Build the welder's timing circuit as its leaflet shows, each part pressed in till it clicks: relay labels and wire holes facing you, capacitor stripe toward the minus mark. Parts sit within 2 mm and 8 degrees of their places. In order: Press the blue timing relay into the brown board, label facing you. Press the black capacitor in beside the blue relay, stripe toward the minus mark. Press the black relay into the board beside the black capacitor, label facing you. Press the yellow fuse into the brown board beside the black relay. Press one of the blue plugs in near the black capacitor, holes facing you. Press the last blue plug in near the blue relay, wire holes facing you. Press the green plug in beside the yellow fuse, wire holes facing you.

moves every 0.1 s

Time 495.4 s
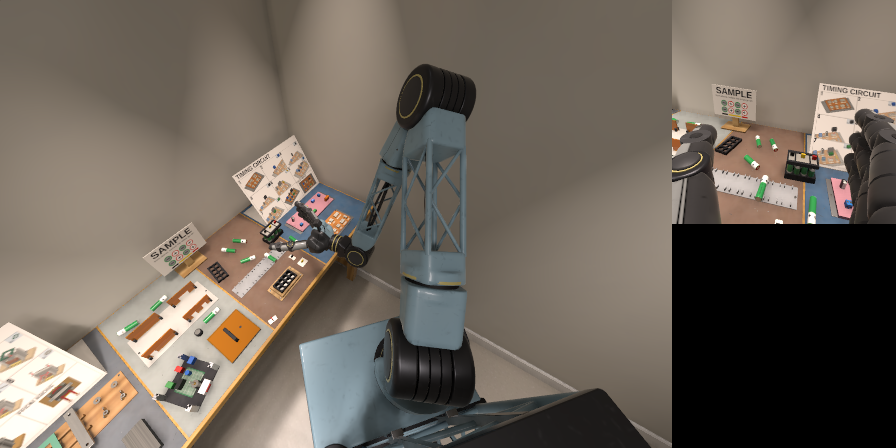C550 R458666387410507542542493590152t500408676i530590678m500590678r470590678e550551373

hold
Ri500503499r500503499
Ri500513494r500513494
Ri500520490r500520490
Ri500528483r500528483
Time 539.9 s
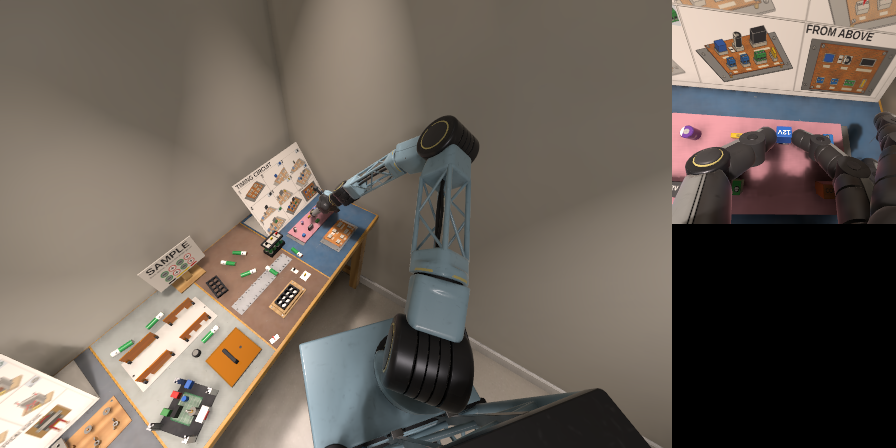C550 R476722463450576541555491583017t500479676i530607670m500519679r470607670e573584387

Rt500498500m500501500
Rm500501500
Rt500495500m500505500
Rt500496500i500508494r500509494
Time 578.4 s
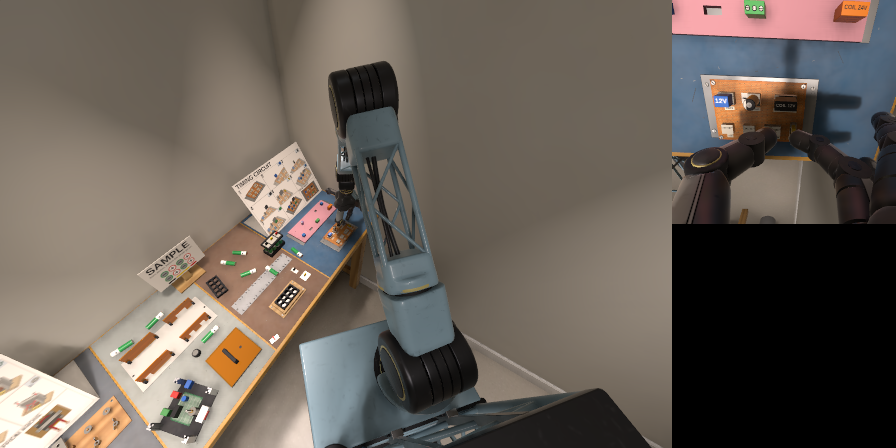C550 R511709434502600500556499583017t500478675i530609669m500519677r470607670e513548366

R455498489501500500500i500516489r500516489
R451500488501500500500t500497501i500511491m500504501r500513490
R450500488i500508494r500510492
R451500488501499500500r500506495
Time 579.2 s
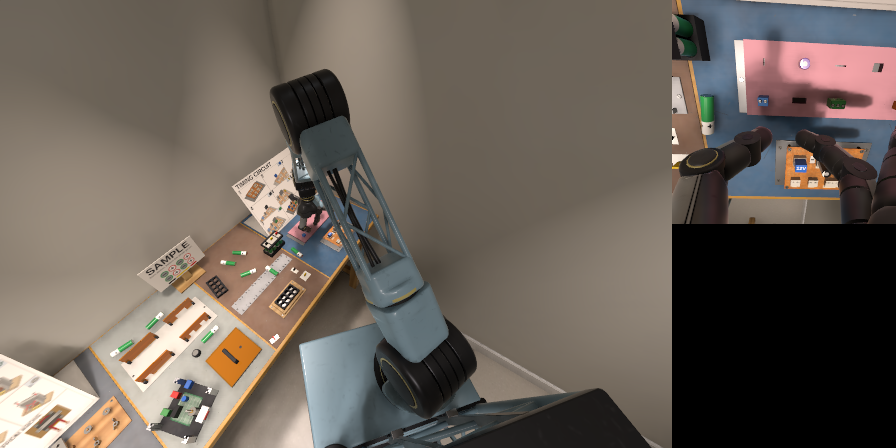C550 R471709425502600502555497583027t500474676i530623658m500524678r470625657e490548356

R469506492i500502498
R480511495
R491516498
R497516499
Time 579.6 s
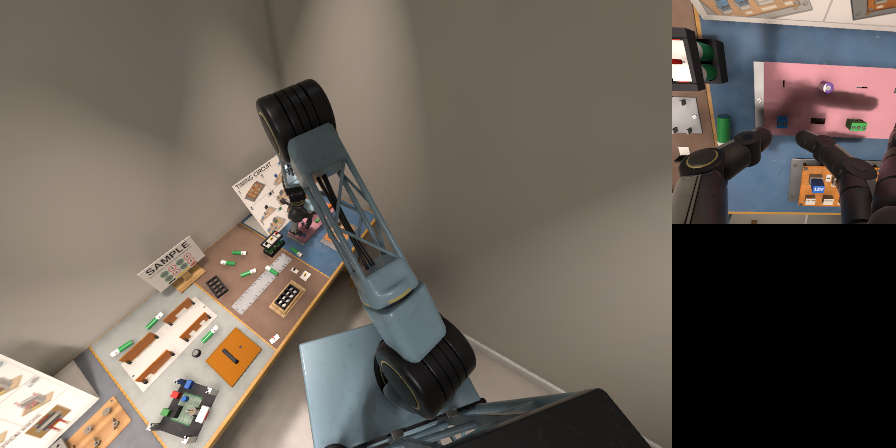C550 R464713423502600502555497583027t500474676i530623659m500524678r470625657e483552355

R500510500
hold
hold
hold
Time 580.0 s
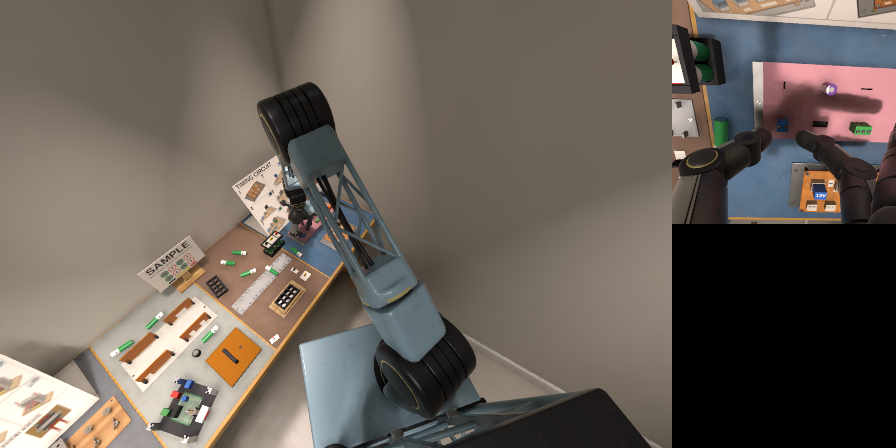C550 R463715423502600502555497583027t500474676i530623659m500524678r470625657e483554356

R499501500501500500500
R497502501
R497506501
R498510501
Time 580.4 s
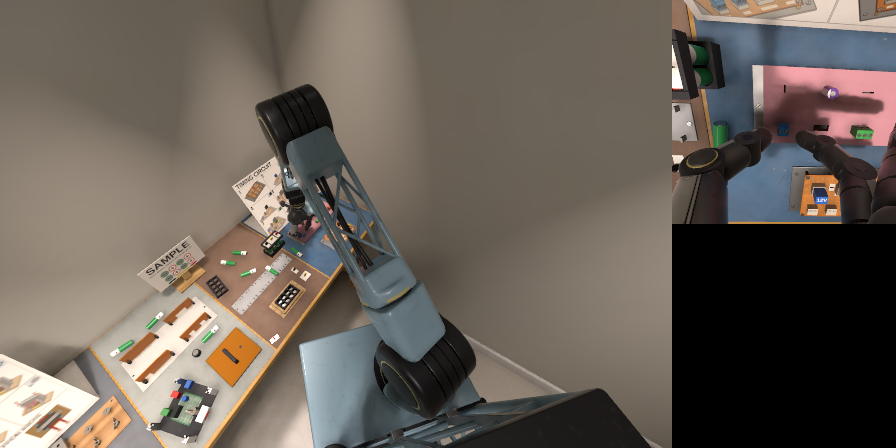C550 R463717424502600503555496583027t500474676i530623659m500524678r470625657e482554356

R499512500
R499510500
R500506500
hold
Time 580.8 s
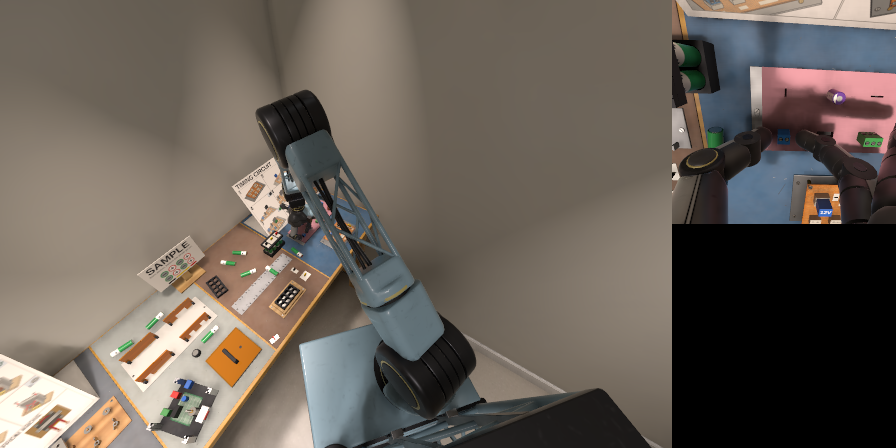C550 R462720424502600503555496583027t500474676i530623659m500524678r470625657e481557358

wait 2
R500500500t500502500i500502498m500499500
Rt500505500m500495500
hold
Rt500505500m500495500
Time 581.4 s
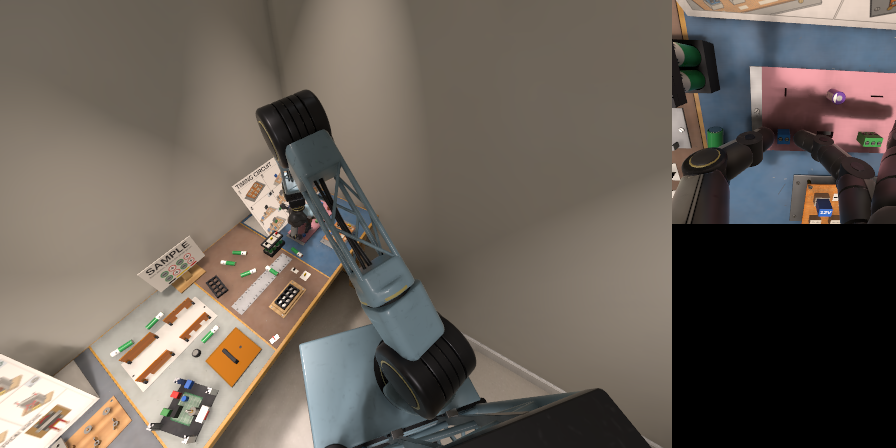C550 R462720424502600503555496583020t500477676i530622659m500520678r470625657e481557358

Rt500505500m500495500
Rt500505500m500495500
Rt500505500m500495500
Rt500502499i500502498m500496499
